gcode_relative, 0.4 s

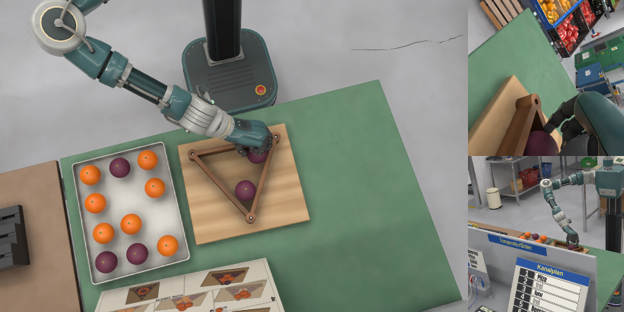R 552 -65 59, 40 11 -91, 5 99 14, 32, tips 15 14 124, 15 78 125, 6 45 62, -10 43 56, -22 41 51. Base. Camera 813 -194 1100, -24 6 -97, 25 97 0

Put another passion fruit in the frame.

G91 G1 X-0.2 Y0.3 Z0.0 A0.0 B0.0 C0.0 S35.1
M100 (thumb) -0.1 -1.2 0.0
M100 (index) -0.1 1.1 0.0
M100 (middle) 0.0 -0.2 3.4
M100 (ring) 0.1 -0.8 2.6
M100 (little) -0.6 0.4 1.2
